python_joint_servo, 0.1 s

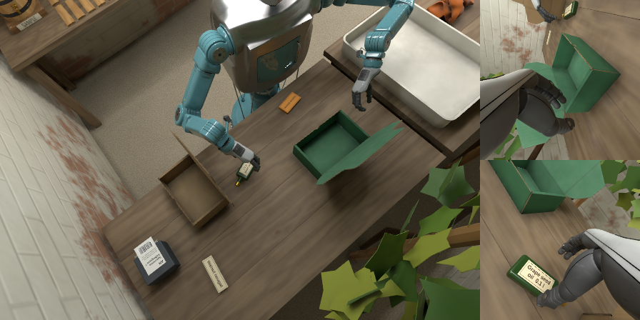R joints 23 42 12 124 62 -96 -9, 456 -332 872, -2 -1 -100, 86 52 -2, 82, tips 15 -2 124, 21 95 125, 4 95 125. L joints 83 63 -71 131 59 -51 -11, 508 171 925, 53 9 -84, -27 96 -6, 30, tips 15 -24 124, 21 -69 125, 4 -70 126. Torso joints 211. Base. Camera 855 -440 1927, -36 8 -93, 48 87 -11
right.servo_j([0.399, 0.740, 0.202, 2.156, 1.080, -1.680, -0.150])
right.gripper.move(0.082)
right.move_thumb(0.015, -0.002, 0.124)
right.move_index(0.021, 0.095, 0.125)
right.move_middle(0.004, 0.095, 0.125)
left.servo_j([1.441, 1.108, -1.247, 2.290, 1.025, -0.894, -0.193])
left.gripper.move(0.030)
left.move_thumb(0.015, -0.024, 0.124)
left.move_index(0.021, -0.069, 0.125)
left.move_middle(0.004, -0.070, 0.126)
torso.move(0.211)
base.move(0.000, 0.000, 0.000)

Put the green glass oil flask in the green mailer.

right.servo_j([0.333, 0.716, 0.198, 2.135, 1.038, -1.615, -0.200])
left.servo_j([1.441, 1.107, -1.247, 2.290, 1.024, -0.895, -0.192])
left.gripper.move(0.031)
left.move_index(0.021, -0.070, 0.125)
left.move_middle(0.004, -0.069, 0.125)
